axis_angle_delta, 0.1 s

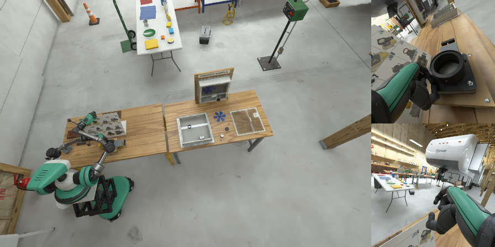R 601 -316 422, 66 -17 -73, 39 -76 53, 13, tips 17 27 106, 17 67 108, 7 44 74, -10 40 66, -22 39 59. L 475 -250 66, -12 -14 -98, -40 92 -8, 0, tips 20 -36 105, 19 -54 108, 7 -45 63, -10 -43 56, -22 -42 51. Base. Camera -328 -1144 1757, 45 -1 -89, -16 -99 -7

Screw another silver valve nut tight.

right position: 0.0 -0.1 0.0; gripper: 1.3; thumb: 0.0 0.0 0.0; index: 0.0 0.0 0.0; middle: 0.0 0.0 0.0; ring: 0.0 0.0 0.0; little: 0.0 0.1 -0.1
left position: -0.2 0.0 -0.5; rotation: 0.16 0.08 -0.98 0.8; thumb: 0.0 -1.5 -0.8; index: 0.3 1.5 -1.1; middle: 0.0 0.0 0.0; ring: 0.0 0.0 0.0; little: 0.1 0.1 0.0
base: 0.0 0.0 0.0
